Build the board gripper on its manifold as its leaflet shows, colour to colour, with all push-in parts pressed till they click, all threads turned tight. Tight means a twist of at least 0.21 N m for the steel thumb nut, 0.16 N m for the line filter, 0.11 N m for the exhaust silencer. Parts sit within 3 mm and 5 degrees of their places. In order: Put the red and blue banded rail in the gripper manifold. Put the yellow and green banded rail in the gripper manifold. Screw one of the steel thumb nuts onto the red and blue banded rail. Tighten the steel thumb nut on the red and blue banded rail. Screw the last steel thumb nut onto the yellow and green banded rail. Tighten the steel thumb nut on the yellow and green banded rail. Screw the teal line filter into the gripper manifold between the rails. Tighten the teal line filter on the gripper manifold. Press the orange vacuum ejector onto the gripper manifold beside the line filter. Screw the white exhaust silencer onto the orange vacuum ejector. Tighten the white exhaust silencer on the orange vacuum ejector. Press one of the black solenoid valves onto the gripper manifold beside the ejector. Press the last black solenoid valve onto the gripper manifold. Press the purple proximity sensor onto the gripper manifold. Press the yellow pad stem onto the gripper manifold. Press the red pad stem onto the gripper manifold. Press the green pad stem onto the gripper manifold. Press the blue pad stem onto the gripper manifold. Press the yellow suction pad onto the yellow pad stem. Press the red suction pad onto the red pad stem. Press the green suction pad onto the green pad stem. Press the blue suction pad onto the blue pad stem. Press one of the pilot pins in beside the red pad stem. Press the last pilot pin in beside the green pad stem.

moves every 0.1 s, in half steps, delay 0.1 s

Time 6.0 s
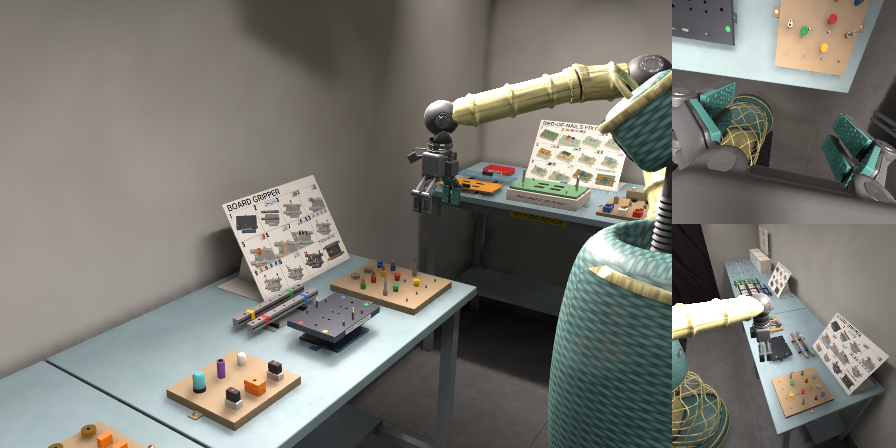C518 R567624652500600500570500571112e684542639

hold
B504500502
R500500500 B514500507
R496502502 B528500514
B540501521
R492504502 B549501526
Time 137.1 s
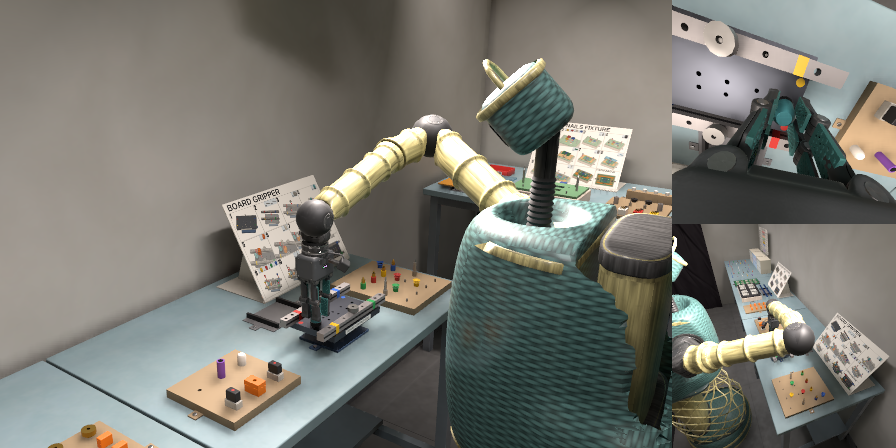C518 R490675607500600500434500425023e568586693

R500500500502602499500
R500500500502602499500e499468484
R499500498502602499500
R500500500499602498500e500464479
R500500500499604498500e500464479
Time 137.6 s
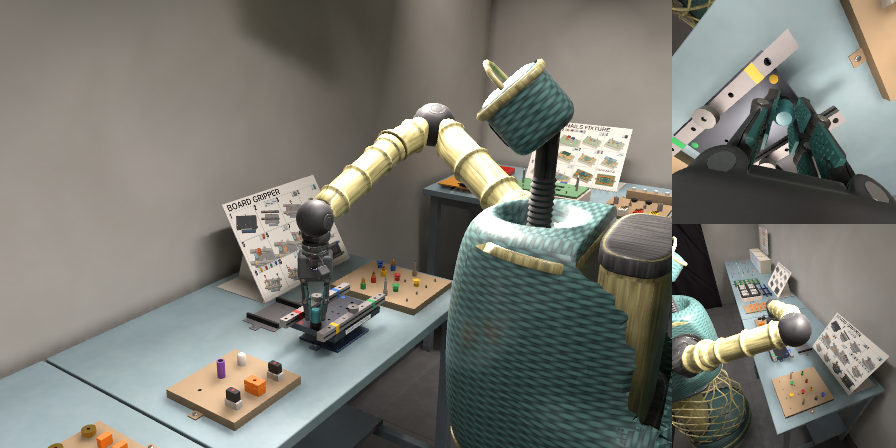C518 R490675607500600500401500512023e568577689

R499500498502606499500e499462477
R499500498501606497500
R499500498501608497500e497458471
R499500498502608499500
R499500498500606500500e500454466
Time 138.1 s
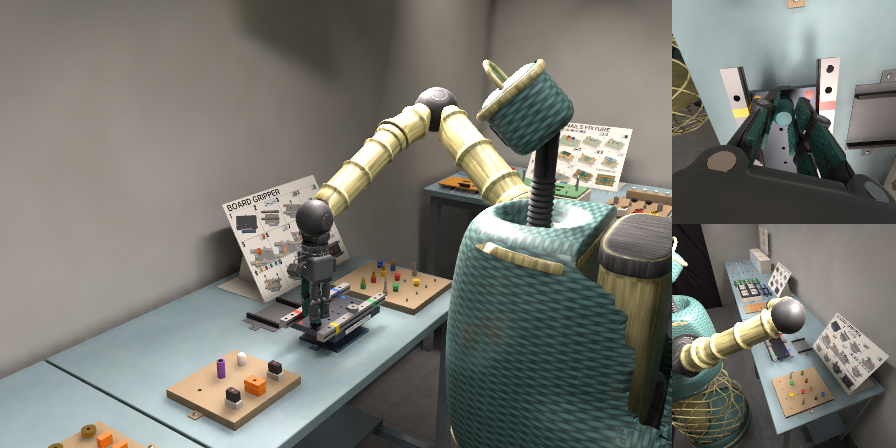C518 R490675607500600500457500590023e568566683

R499500498500606500500e500456465
R499500498502608499500e498452459
R499500498502608499500
R499500498502606499500e497446449
R499500498502606499500
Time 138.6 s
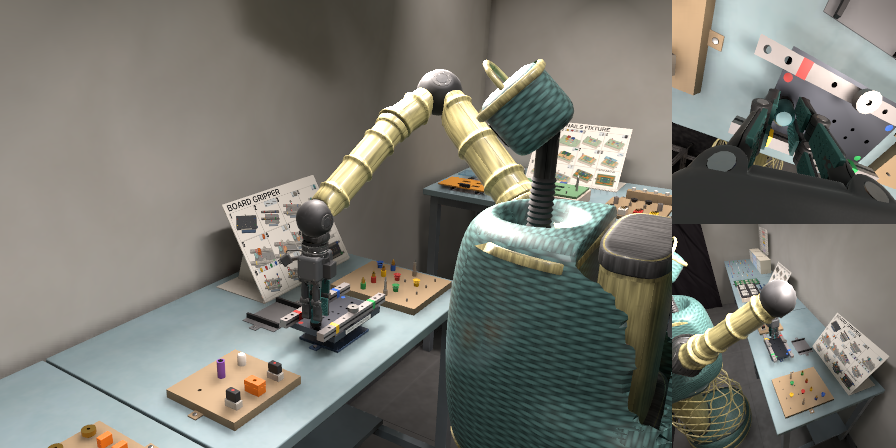C518 R490675607500600500554500584023e568553672

R499500498501608497500e495444437
R499500498501608497500e494446433
R499500498502608499500e494446426
R499500498502598499500
R499500498502582499500e494458433
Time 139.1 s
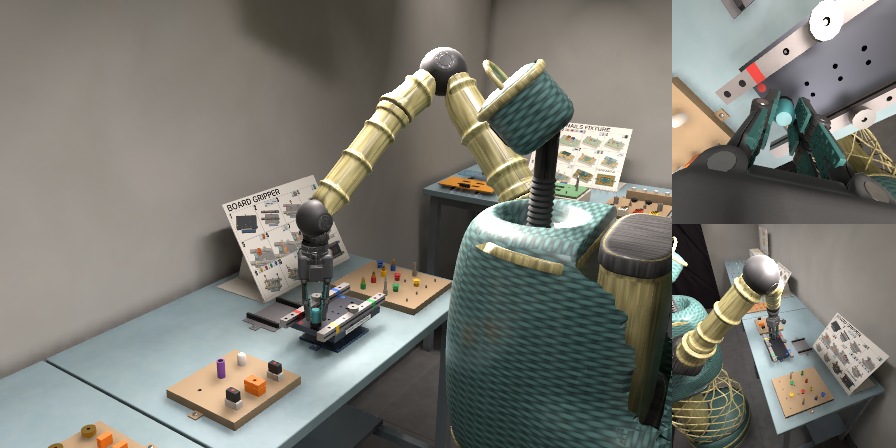C518 R490675607500600499600500498023e567539655

R499498498502556499500
R499498498502526499500
hold
hold
R499498498500500500510
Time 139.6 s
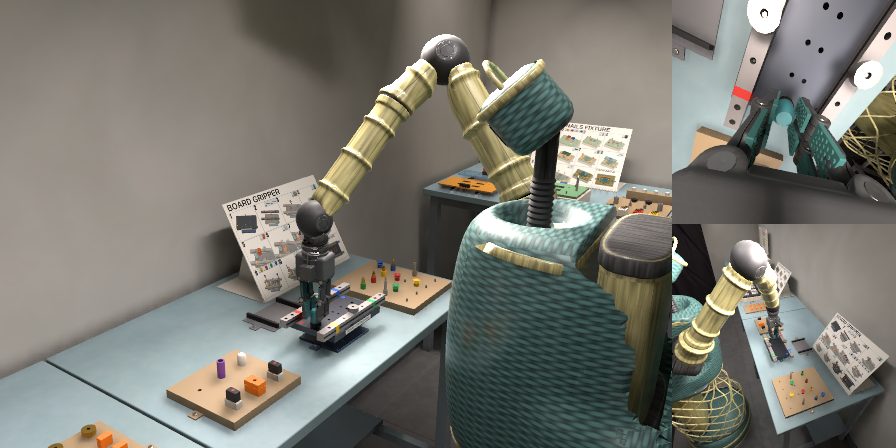C518 R490675607500600500589500455023e566532644

R499498498500496500500
R500500500500476500500
R500500500500452500500e503524543
R500500500500426500500
R500502500500404500500e505550576
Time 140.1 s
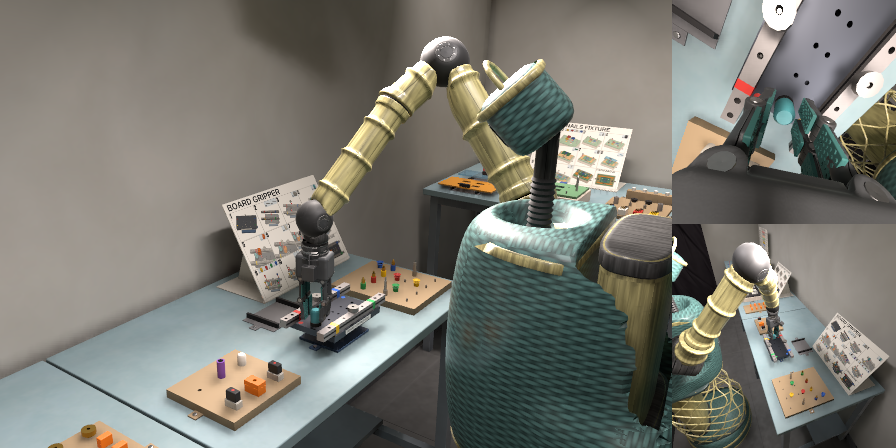C518 R490675606500600500596500472033e566535649

R502502499500394500500
R500500500498394501500e506558574
R500500500498392501500e504560568
R500500500500392500500e501558558
R499500498500392500500e499556552
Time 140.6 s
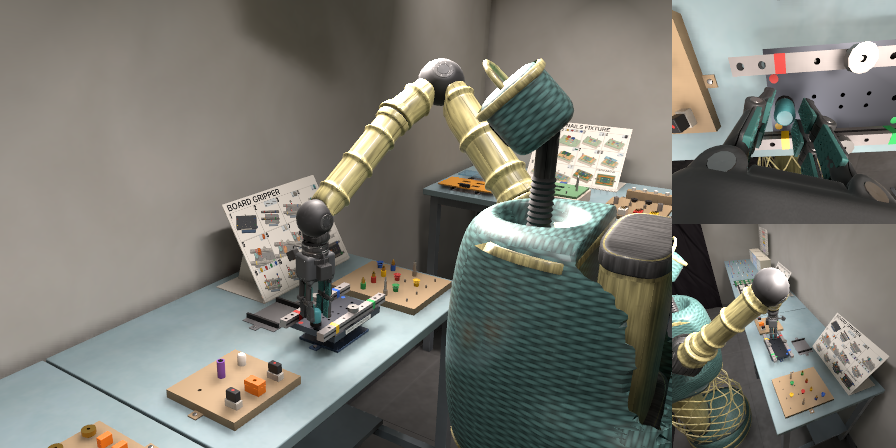C518 R490675607500600500577500564033e568549668

R499500498500394500500
R500502500500394500500e500550542
R500502500500394500500
R500500500500394500500e500550535
R499500498500392500500
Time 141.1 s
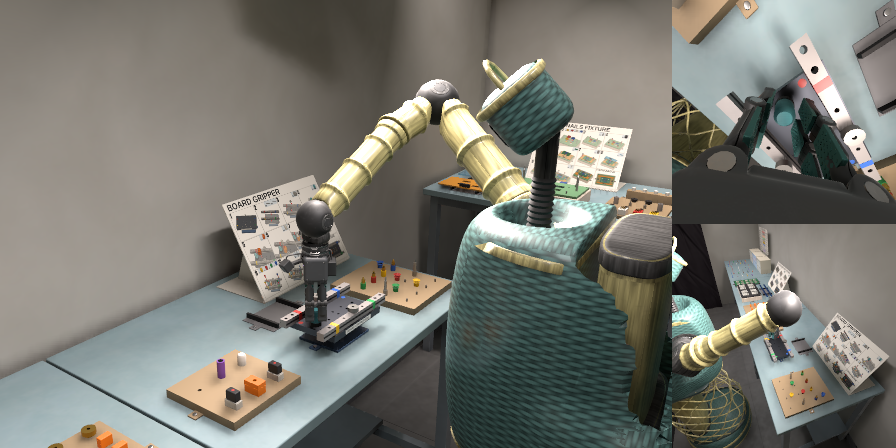C518 R490675607500600500486500599033e568563680

R500500500500392500500e499546530
R500500500500394500500
R500502500498396501500e499540523
R499500498498396501500e499542523
R499500498500398500500
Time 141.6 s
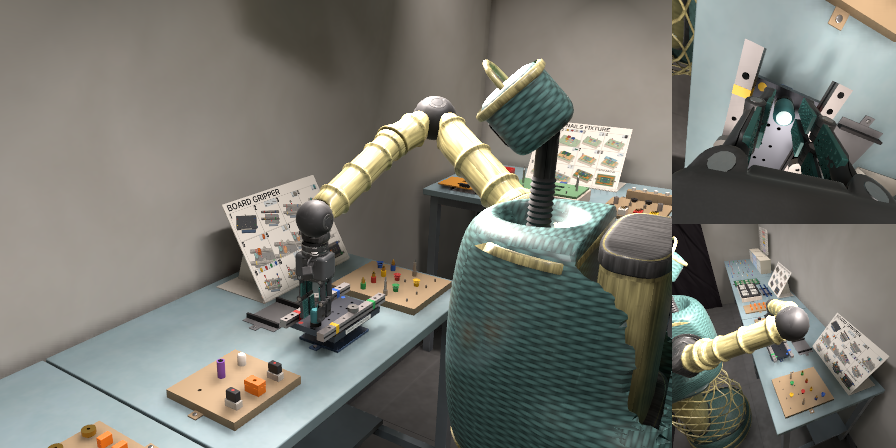C518 R490675607500600500408500540033e568575688

R500500500500398500500e498534515
R500500500500398500500e499538517
R500502500500398500500
R500500500500398500500e498530513
R499500498500398500500
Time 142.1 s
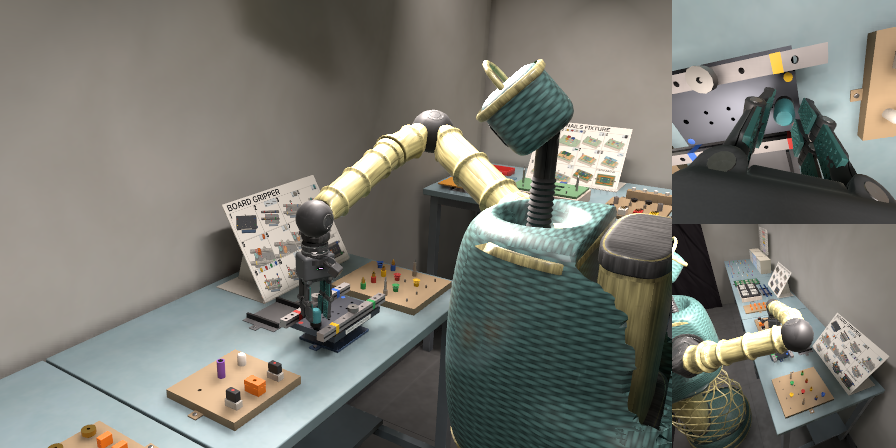C518 R490675607500600500415500447033e568584692

R500500500498400501500e500532513
R500500500498400501500e500532513
R500500500500406500500e499528511
R499500498500418500500
R499500498500444500485
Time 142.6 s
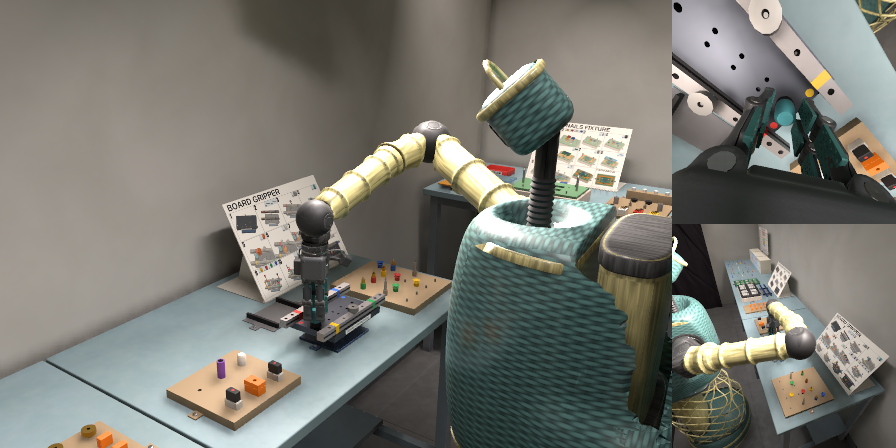C518 R490675607500600500494500400033e568592696

R500500500500474500500
hold
R500500500
hold
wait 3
R500500500500524500490e500500500
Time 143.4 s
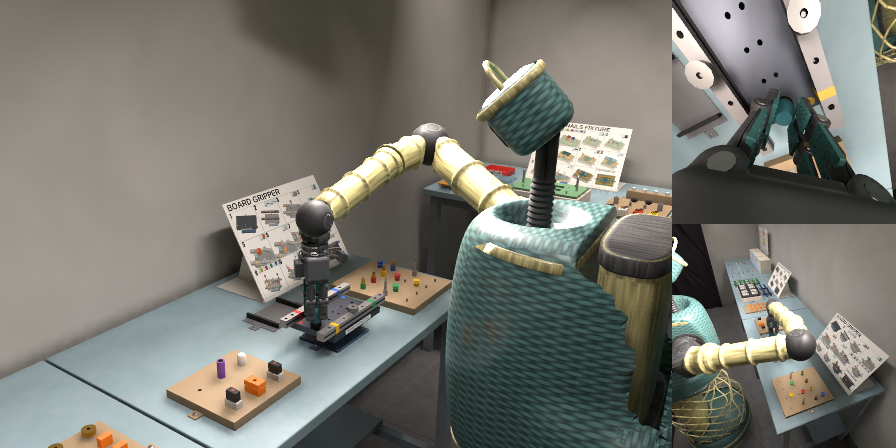C518 R490675607500600500520500402022e567593696

R500500500500550500500
R500500500500574500500e500484494
R500500500502592499500
R500500500502600499500e499476490
R500500500502602499500
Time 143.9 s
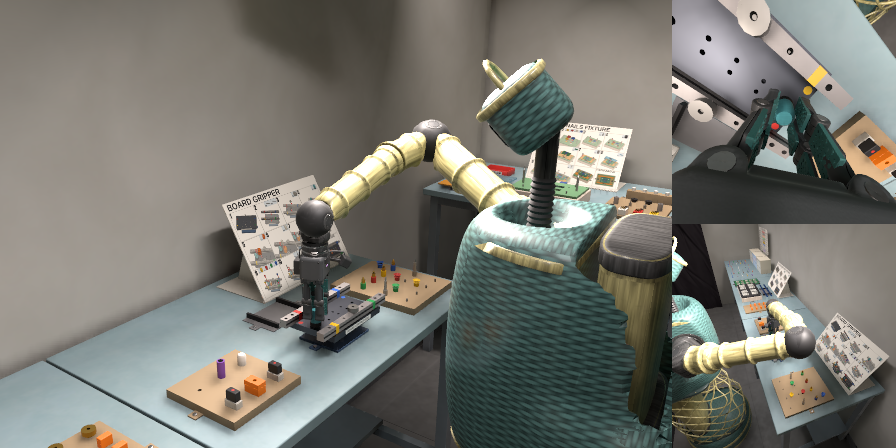C518 R490675607500600500468500405022e568589695

R500500500502602499500e500470487
R500500500502602499500
R500500500500602500500e499470484
R500500500501602497500
R500500500501602497500e497470482
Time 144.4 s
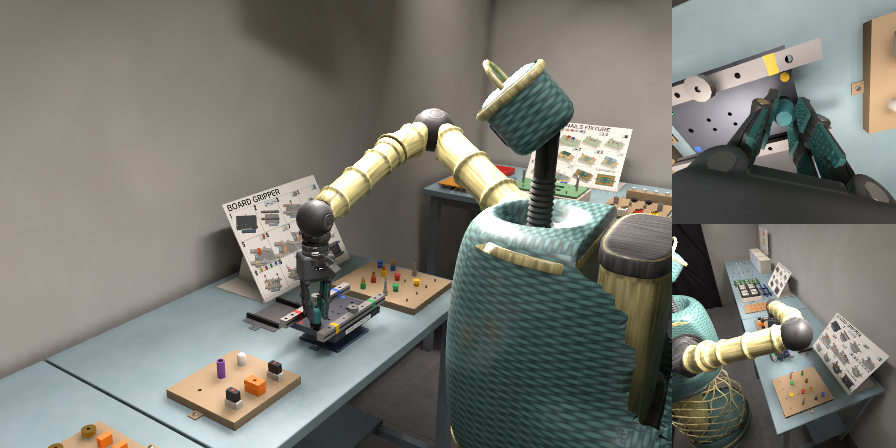C518 R490675607500600500404500474022e568582692

R500500500501604497500
R500500500501602497500e498464480
R500500500502602499500
R500500500499604498500e499462475
R500500500501606497500e499462475
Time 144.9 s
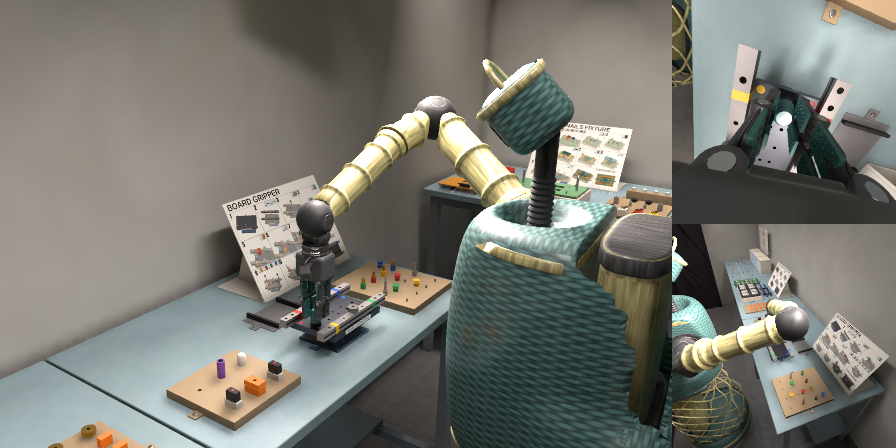C518 R490675607500600500424500565022e568572686

R500500500501602497500
R500500500500594500500e499462471
R500500500502582499500
R500500500499568498500e497472478
R500500500500552500500
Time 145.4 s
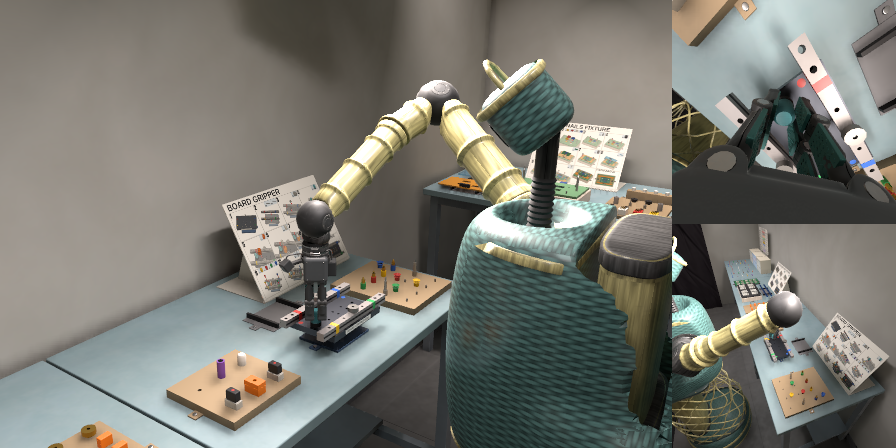C518 R490675607500600500505500600022e568561679

R500500500502538499500e498484486
R500500500502526499500
R500500500500514500500
hold
hold
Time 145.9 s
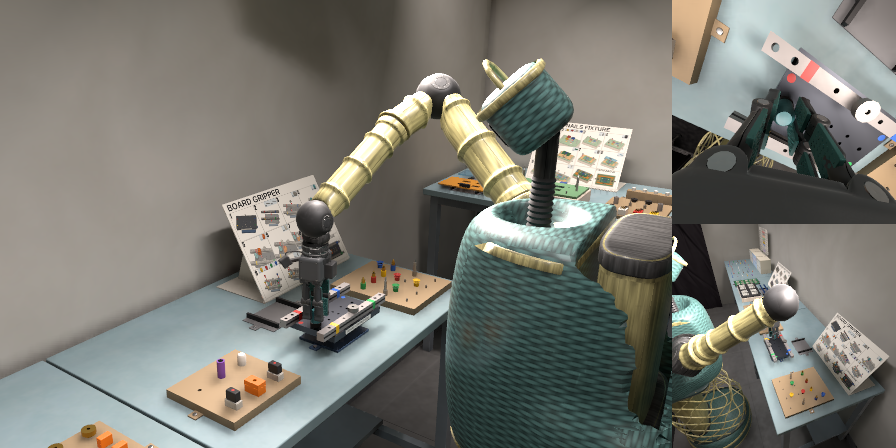C518 R490675607500600500535500594022e568558676

R500500500500500500514
hold
hold
hold
hold
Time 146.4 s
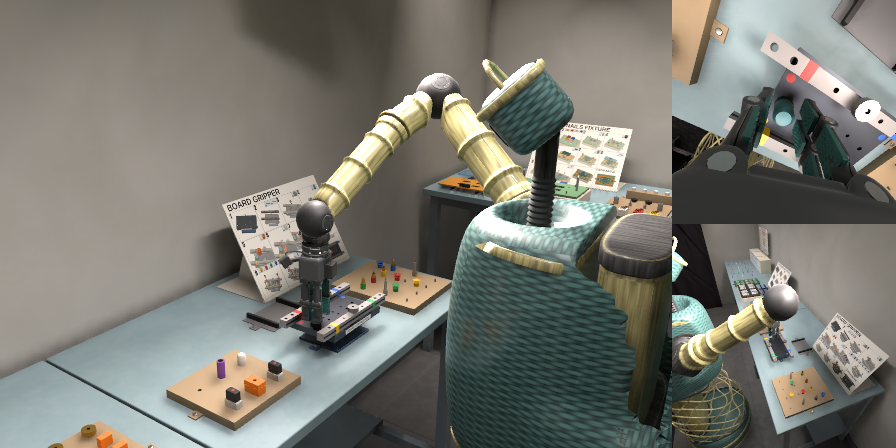C518 R490675607500600500535500593036e568558676

hold
R500490500
R500480500
R499474498
R496474495
R491476486500494500500
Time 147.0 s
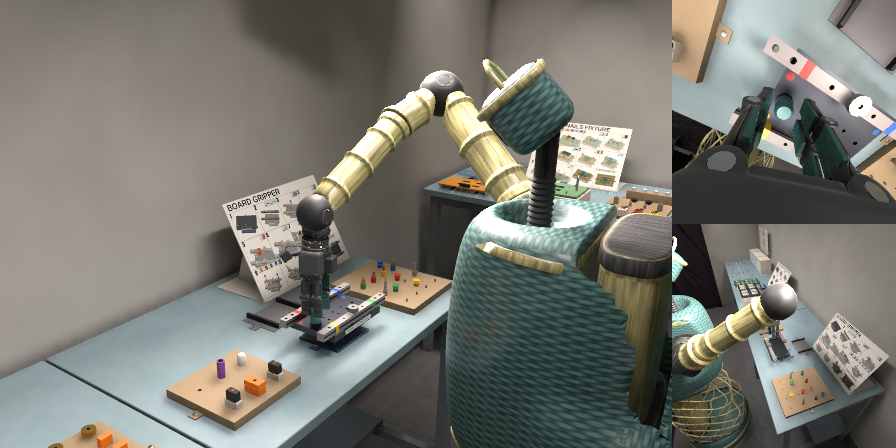C518 R490671607500600500536500593036e570556676

R485478473500486500500e484500490
R479484458500478500500e468506485
R471490448500470500500e456508478
R468496443500466500500e448512474
R470502442500466500500e448514474
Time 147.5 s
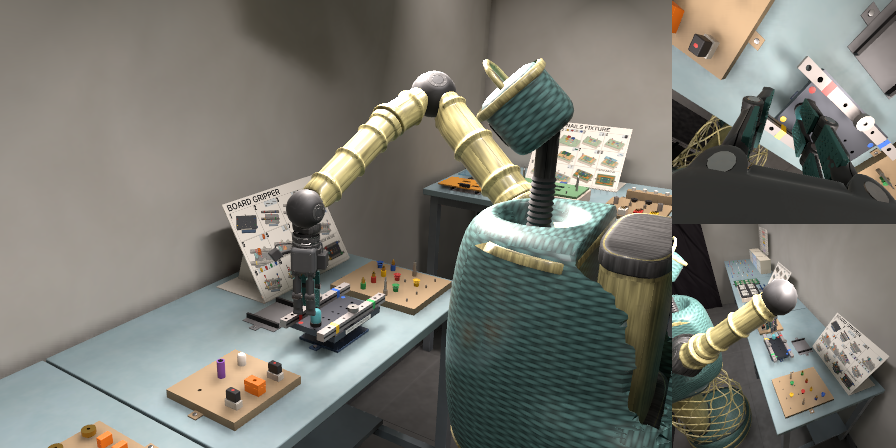C518 R484666597500600500517500599036e564556672

R470506442500464500500e447516472
R470506442500464500507e446518473
R470508444500466500500e448520474
R470510442498464501500e449522472
R470512444498464501500e449524472
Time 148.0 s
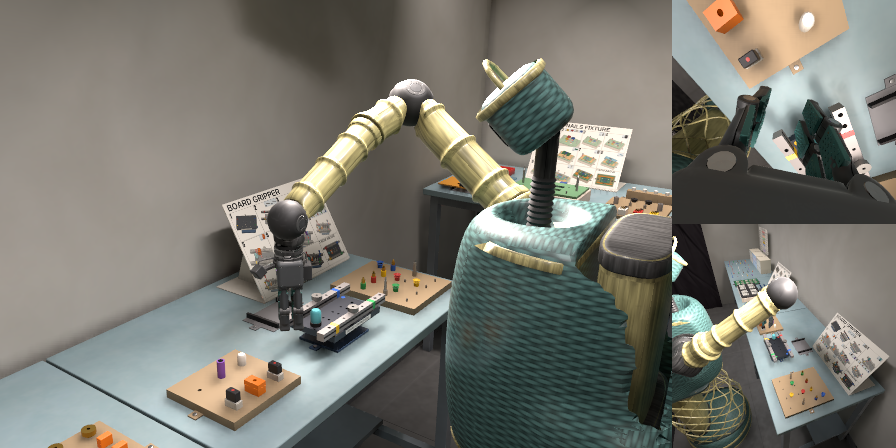C518 R476668581501600500483500599043e549560664

R470512444501466502500e449524470
R468514445501466502500
R470518444498464501507
R470518444498464501500
R473520446500464500500e452532467
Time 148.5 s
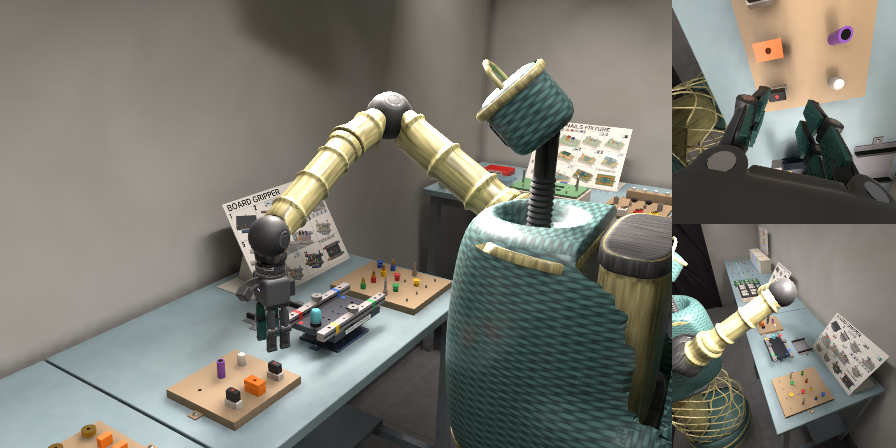C518 R467672566501600500451500587050e535567655

R471522448501464502500e455536468
R472524450499466503500e457534469
R479524458498466501500e465530475
R485524471500468500500e471528482
R490520482500478500500e482522491
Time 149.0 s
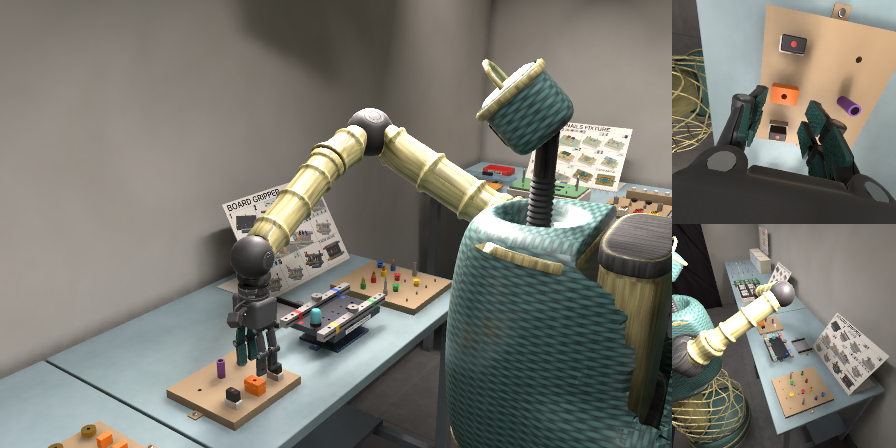C518 R460679553501600500425500566050e523575647

R495514491498486501500e491514497
R499508496e496508501
R500502500501498502500e500500500
hold
hold
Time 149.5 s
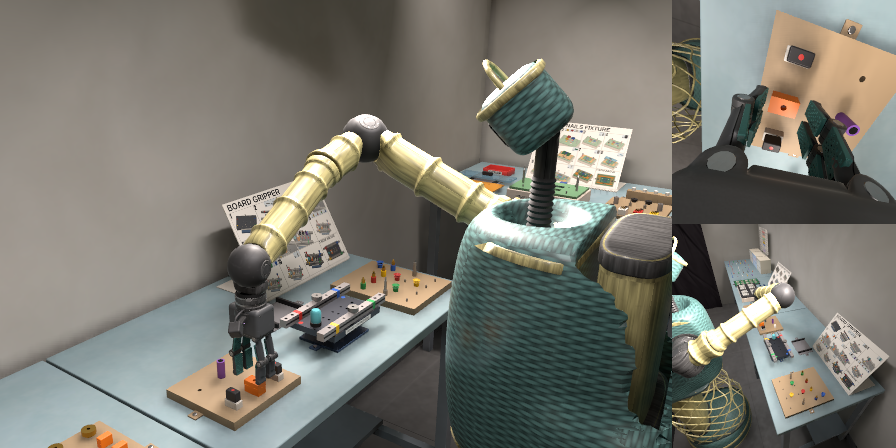C518 R459681551500600500419500559050e520579645

R500508500
R500520500
R499530498
R499532498e490520501
R502526499
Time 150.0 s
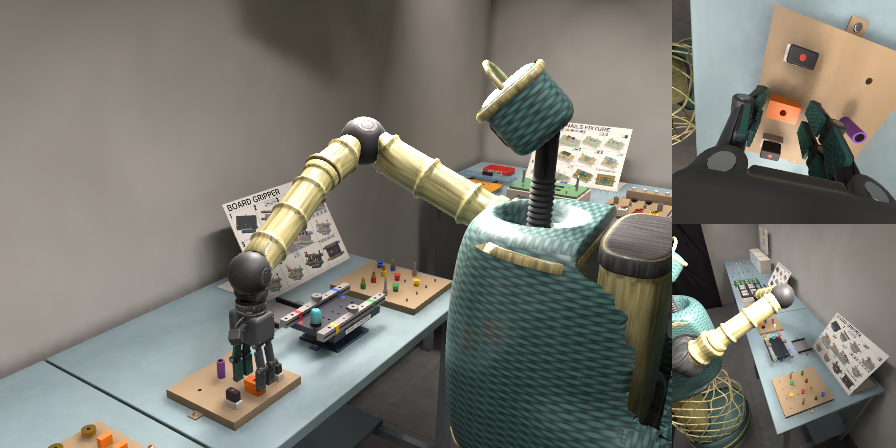C518 R459686551500600500419500559050e519580644

R502520499
R500510500
hold
R500500500
R502500499500500500460
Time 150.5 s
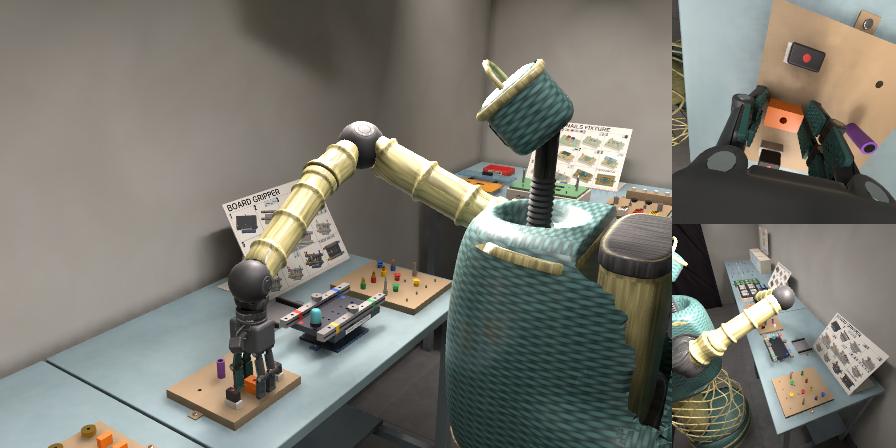C518 R459690551500600500419500559050e518583644

R502500499500500500460
R500498500500500500460
R500498500500500500461
hold
hold
hold
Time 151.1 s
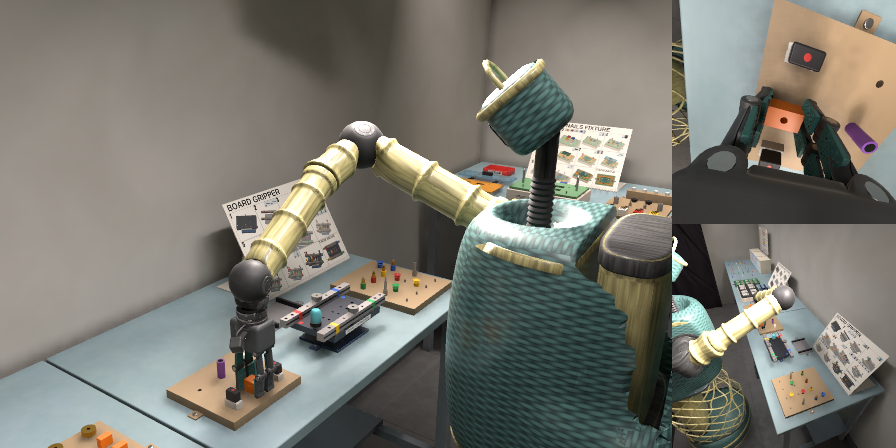C518 R459690551500600500419500559039e518583644

R500500500
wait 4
R500484500
R501466504
R510448518e525476521
R521440535e540474540
R532440555e553470555
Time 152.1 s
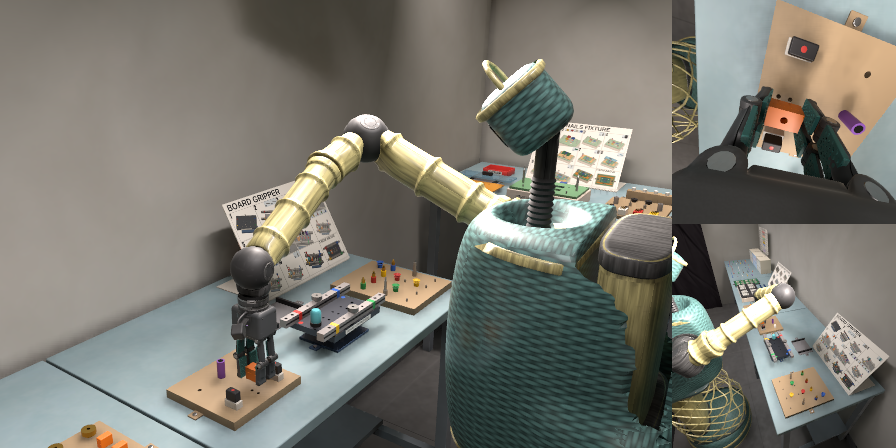C518 R461681554500600500419500559039e521579646

R541444571e564470564
R546452580e572474570
R549458583e574478569
R549464585e578484570
R549468585e582488569
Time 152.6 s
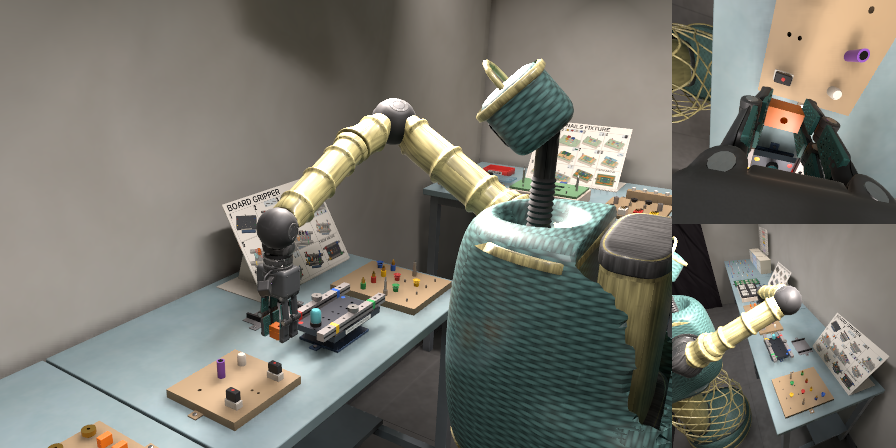C518 R473668574499600500419499559039e539572664

R550474587e583494566
R550478589e587496565
R552484588e588502563
R553492590e588510561
R551504591e587518559
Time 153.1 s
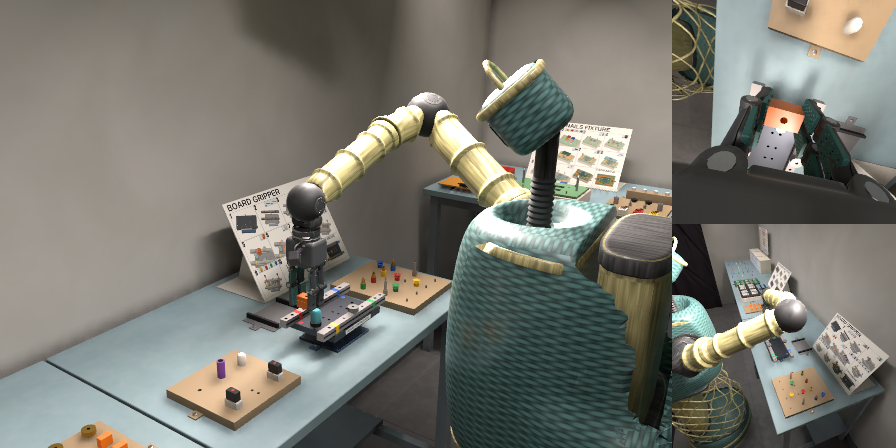C518 R487662598499600500419500559039e563570682

R547518586e579526553
R536542562e552530540
R522560537e520530525
R509558514e498526513
R503542503
